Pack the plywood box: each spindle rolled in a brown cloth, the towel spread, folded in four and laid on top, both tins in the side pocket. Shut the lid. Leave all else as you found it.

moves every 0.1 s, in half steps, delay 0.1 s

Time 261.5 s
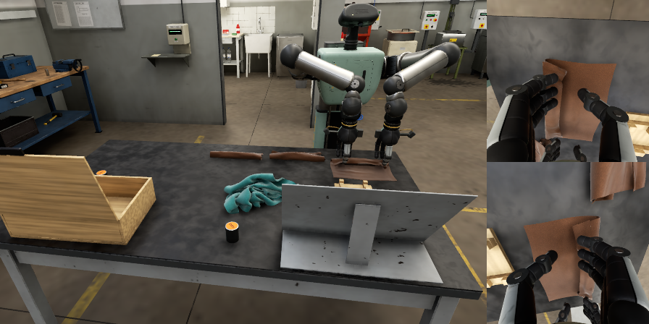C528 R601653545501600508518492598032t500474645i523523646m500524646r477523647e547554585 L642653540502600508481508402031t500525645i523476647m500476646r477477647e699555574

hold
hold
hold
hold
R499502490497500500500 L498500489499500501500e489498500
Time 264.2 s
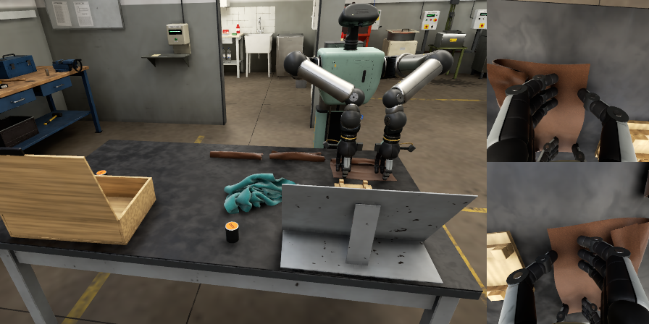C528 R599665534500600502518498598032t500474645i523523646m500524646r477523647e551562581 L638664527501600501482501402031t500525645i523476647m500476646r477477647e691563571

R500504503
R500506503
hold
Rt500501500
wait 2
Ri500501501 L501506504
Lt500501501
hold
Lt500501501
hold
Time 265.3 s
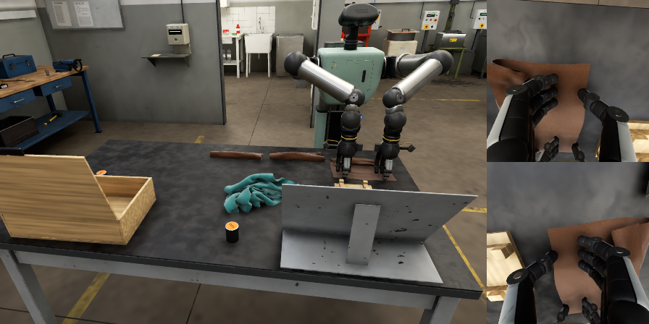C528 R599665534500600501518499598031t500475645i523523646m500524646r477523647e551562581 L639664527500600500482500402031t500525645i523477647m500476646r477477647e692563571

R500504503 L500504503499500499500
L501504504497500500500
hold
Lt500502500
L501506501
Lr500499500
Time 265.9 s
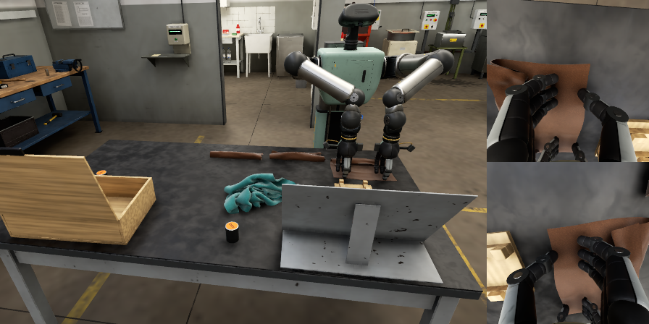C528 R599665534500600501518499598031t500475645i523523647m500524646r477523647e551562581 L639664527500600499482499402031t500525645i523477646m500476646r477477646e693563571

hold
hold
R500506503501500499500
R500506503503500500500 Lm500500501
R500504503503500500500i500502501 Lr500499501
hold
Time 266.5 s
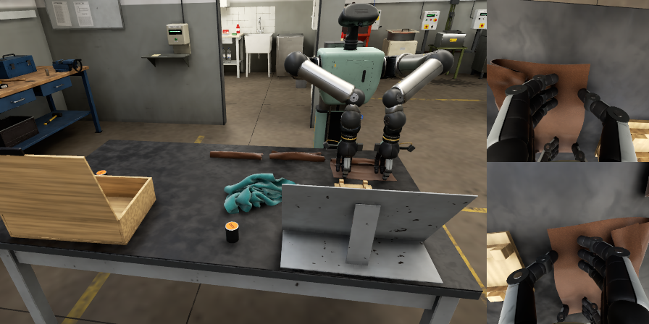C528 R599665534500600502518498598031t500475645i523523647m500523646r477523647e552562581 L639664527500600499482499402031t500525645i523477646m500477647r477477646e692563571

R500506503
Rt500500501 L500504503t500501501
hold
Ri500501500 Lt500501501
hold
Rt500499500
hold
R501506504t500504500i500496500m500497500r500496500 Lt500496500i500503500m500504500r500504500
R501506507t500505500i500495500m500495500r500495500 L501506504t500495500i500505500m500506500r500505500
R501506510i500495500r500495500 L501506507t500494500r500506500
R501506510t500505500i500495500m500495500r500495500 L503506509t500494500i500505500m500506500r500506500
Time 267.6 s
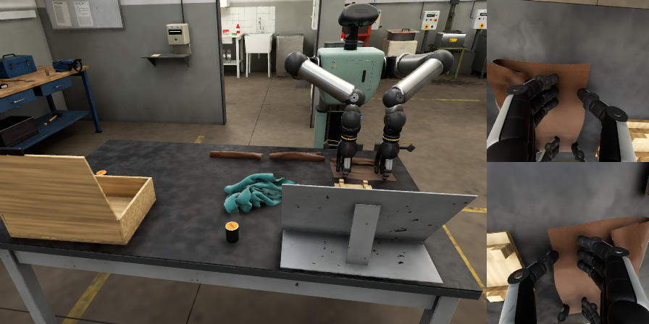C528 R599665534500600502518498598025t500478645i523521647m500521646r477520647e552562581 L639664528500600499482499402025t500522645i523480646m500480647r477480647e693562571

Rt500505500i500495500m500495500r500495500 L503506509t500495500i500505500m500506500r500506500
R500506508i500495500m500495500r500495500 L501506507t500495500i500505500m500505500r500506500
R501506510t500504500i500495500m500495500r500495500 L501506507t500495500i500505500m500505500r500506500
R500506508t500504500i500495500m500495500r500495500 L503506509t500495500i500505500m500505500r500506500
R500506508t500504500i500495500m500495500r500495500 Lt500495500i500505500m500505500r500506500
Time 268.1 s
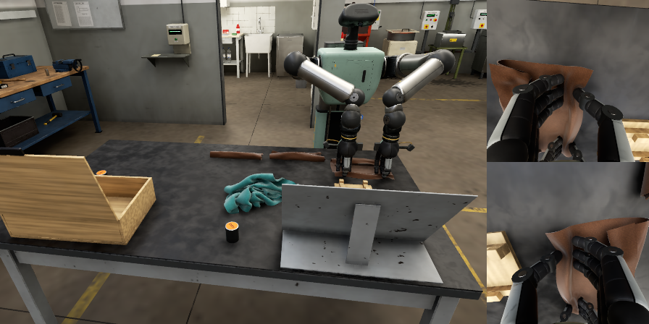C528 R600665535500600502518498598014t500483645i523514646m500514646r477514647e551562581 L639664529500600499482499402011t500516645i523486646m500487647r477487647e694562571

R500506508t500504500i500495500m500495500r500495500 L503506506t500495500i500505500m500505500r500506500
R500506508t500504500i500496500m500495500r500495500 L504506507t500495500i500505500m500505500r500506500
R501506507t500504500i500496500m500495500r500495500 L504506507t500496500i500505500m500505500r500506500
R500506506t500504500i500496500m500495500r500495500 L503506506t500496500i500505500m500505500r500506500
Rt500504500i500496500m500495500r500495500 Lt500495500i500505500m500505500r500506500
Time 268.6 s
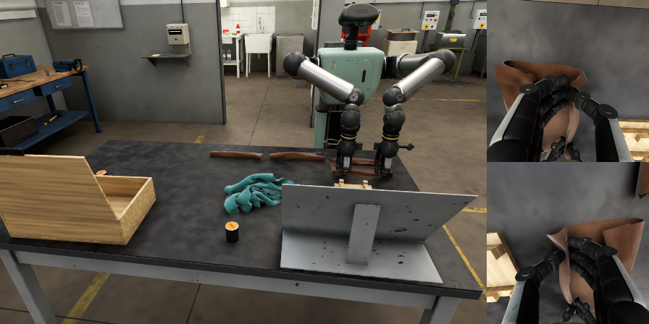C528 R600665537500600503518497598002t500488644i523507646m500507646r477507647e550562582 L639664530500600499482499402000t500510645i523493647m500494647r477495647e695562571

Ri500496500m500495500r500495500 Lt500499500i500505500m500506500
Rt500505500i500496500m500499500r500495500 Lt500498499i500501500m500502499r500502499
R499506501t500501500i500496501 Lt500489495i500504498m500507497r500506497
Rt500505498i500499499m500496498r500497498 Lt500481491i500508496m500511495r500510495
R500506503t500513494i500495497m500490496r500493496 Lt500477488i500510495m500514494r500512494
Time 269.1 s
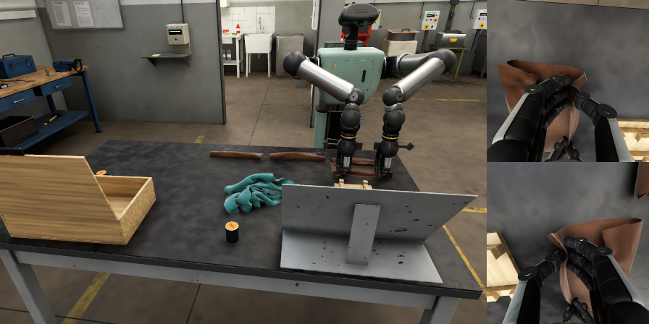C528 R600665537500600502518497598000t500489645i523502647m500507647r477502647e550562582 L639664530500600499482499402000t500510645i523498646m500494647r477499647e695562571

Rt500520490i500491495m500486495r500490495
Rt500522489m500485494r500490495 L501506501
hold
L503506503
hold
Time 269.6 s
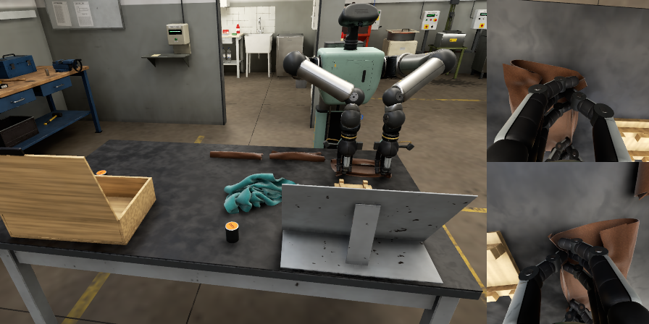C528 R600665537500600503518497598000t500490645i523494642m500507647r477497644e550562582 L639664530500600499481499402000t500503643i523507642m500493648r477505644e695562571

Lm500516493
hold
hold
R498502504 L503502506
R498496507499500501500 L501498507501500499500
R500488508 L501490507r500502499
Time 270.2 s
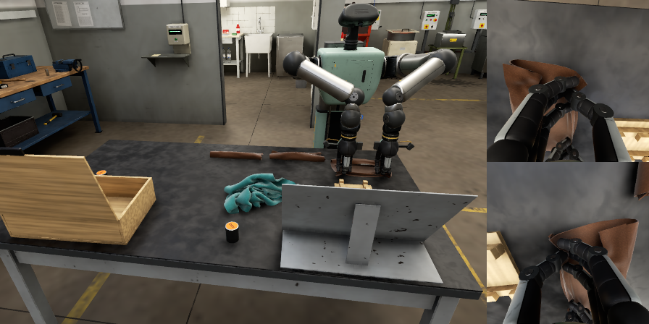C528 R600665537500600503518498598000t500491645i523494642m500508648r477496644e550561582 L639664531500600500482500402000t500502642i523507642m500491649r477509642e695562572

R501480510497502500500t500520489 L500484508
R502476511497502500500 L500480511t500486492
R502476511497500500500m500482493 L500478514501500501500
R502480514 L501480513
R504480516499500501500 L504482513
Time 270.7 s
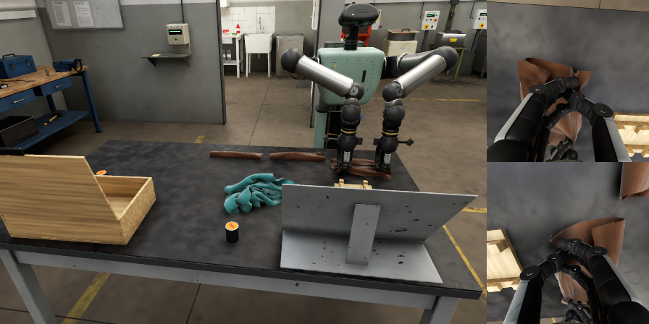C528 R600659540500600500518500598000t500493644i523493642m500509648r477492642e548558583 L639659533500600500482500402000t500501642i523507642m500491649r477510641e697559572

R504484513 L504486513m500519492
R502488511i500499500r500499500 L502488511
hold
R500496503 Lt500502501i500491504m500508496r500488504
Rr500499500
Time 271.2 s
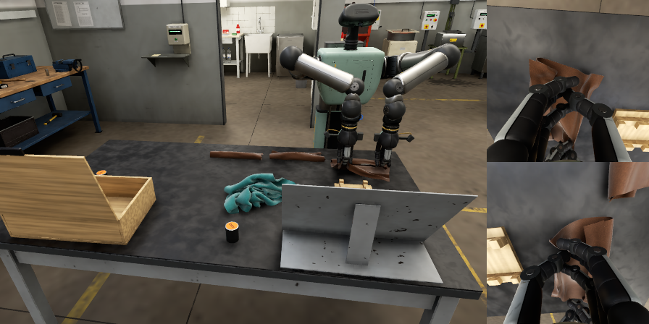C528 R601657542499600500518500598000t500493644i523493642m500510649r477491642e547557584 L639657535500600500482500402000t500501642i523507642m500490649r477510641e698557573

Lr500490504
Lt500492496i500501500m500512495r500499500
Lt500492496i500502499m500510496
Lt500496498i500500499m500508497r500501500
R500502500 L500500500t500504500i500493502m500502498r500493502
R500506497 L499500496t500517502i500482503m500490499r500481503
R497510494m500479491 L499502493t500522502i500481502m500486499r500476502
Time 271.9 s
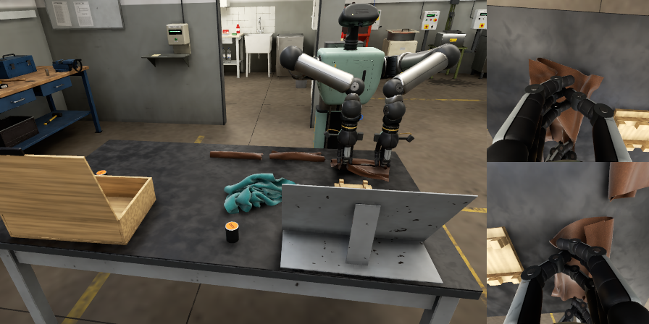C528 R601657541499600500518500598000t500496643i523493642m500511650r477490642e547557584 L639657535500600500482500402000t500504643i523500645m500491648r477500645e698557573

R496510493 L499502493t500522501i500479500m500483499r500480500
R497512491 L497504491i500486500r500487500
R499512490 L497504491t500508500
R499512493 L499506493t500503500
R499512493 L499506493m500499500
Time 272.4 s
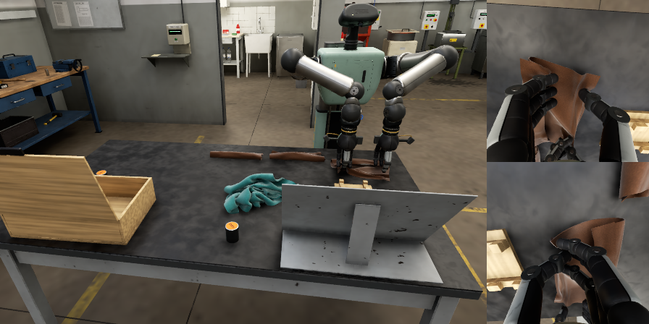C528 R600661538499600500518500598000t500496643i523493642m500511649r477491642e549559583 L639658532500600501482501402036t500528645i523475647m500474647r477475647e695559572

R499512493 L499508496
R499512496 L497506497m500501500
R497508497 L497504497
R499504499 L499502499
R500502500
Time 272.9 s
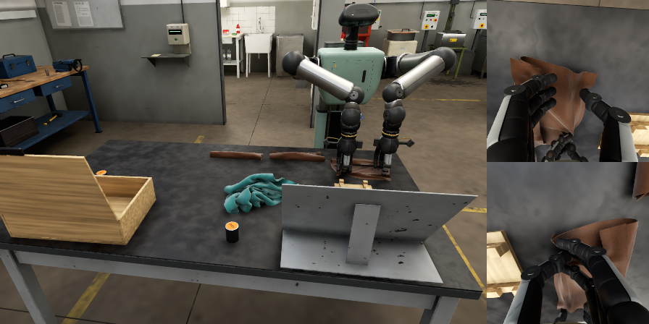C528 R599664536500600500518500598000t500496643i523493642m500511649r477491642e549561582 L638660530500600501482501402036t500528645i523475647m500474647r477474647e694560572

hold
hold
L496502498
L493506496
L490508495501500499500
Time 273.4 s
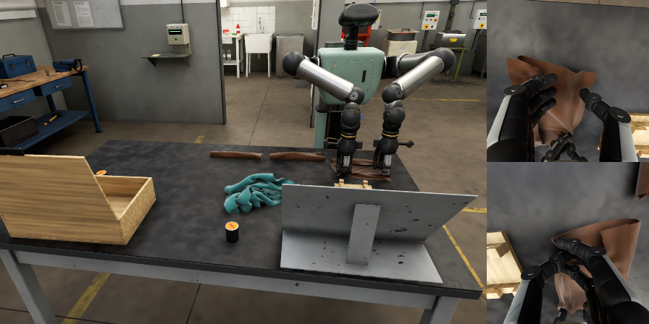C528 R600664536499600500518500598000t500496643i523493642m500511649r477491642e549561582 L637661529500600501482501402036t500528645i523475647m500474647r477474647e693561572

L490510498
L494510500
L499508501
L500504500
hold
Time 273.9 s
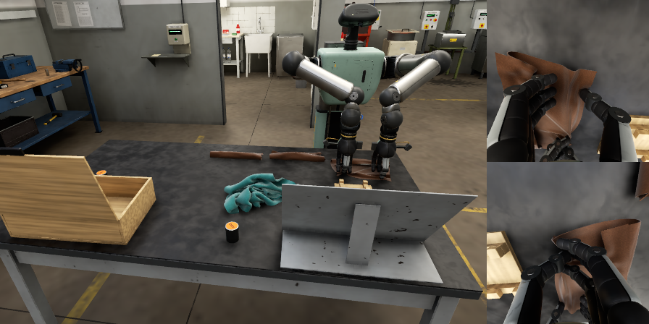C528 R600664536499600500518500598000t500496643i523493642m500511649r477491642e549561582 L636664529501600501482501402036t500528645i523475647m500474647r477474647e690563571

hold
L500498503
hold
L500504503
L501510501
L501512501
L501512504
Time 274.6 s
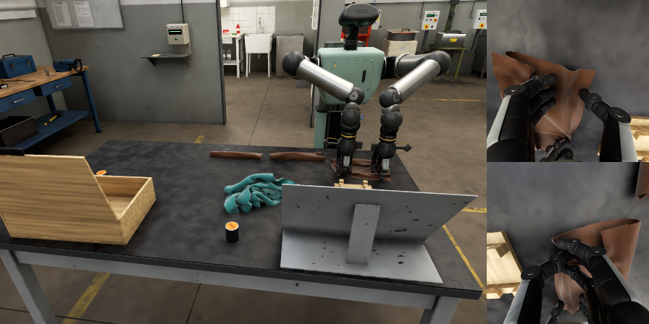C528 R599664536499600500518500598000t500496643i523493642m500511649r477491642e549561582 L635664528500600501482501402035t500527644i523474647m500474647r477474647e690563571

L501510504
L501508504
Lt500501501
Li500499500m500499500
L501506504
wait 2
